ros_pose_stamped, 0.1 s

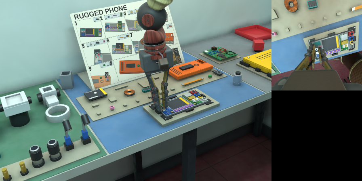R 379 431 37, -4 -6 -100, -12 -99 6, 11. Camera -375 778 545, 83 -29 -48, -36 -93 -6
pose: {position: {x: 0.3794, y: 0.4309, z: 0.0369}, orientation: {x: 0.998, y: -0.059, z: -0.020, w: 0.031}}
gripper: {position: 0.0111}

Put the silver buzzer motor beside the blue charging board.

pose: {position: {x: 0.3790, y: 0.4304, z: 0.0350}, orientation: {x: 0.998, y: -0.060, z: -0.006, w: 0.015}}
gripper: {position: 0.0099}
